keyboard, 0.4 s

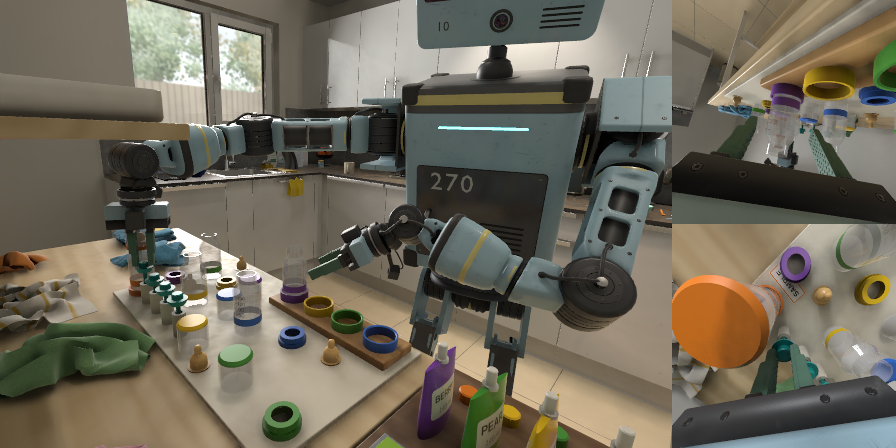R -401 273 707, -1 100 -1, 95 1 30, 19. L -25 277 708, -84 51 17, -21 -1 -98, 72. Base. Camera 380, 1 25 97, 100 -3 0

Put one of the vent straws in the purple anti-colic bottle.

R> d23 r76 w1 e1 x5
